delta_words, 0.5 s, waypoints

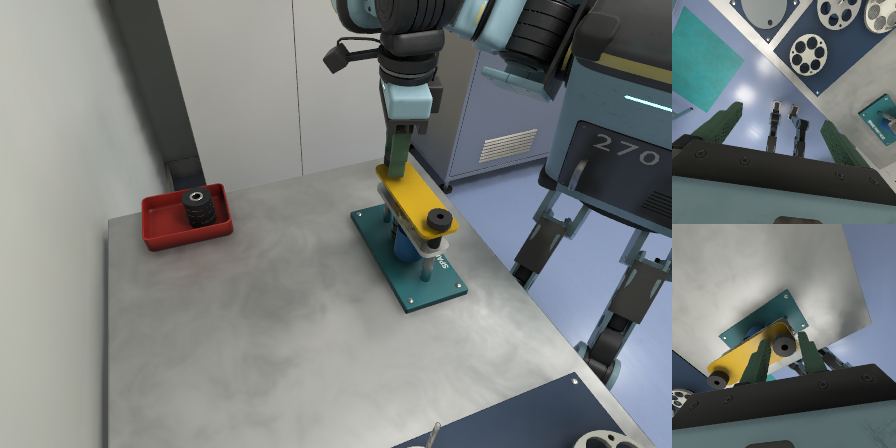R 84 356 487, 0 100 0, -2 0 100, 39. L 366 275 159, 0 100 0, -78 0 63, 110. Base. Camera 491, 0 71 71, 100 -1 0

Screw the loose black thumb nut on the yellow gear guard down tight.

R ccw 67 B500500500
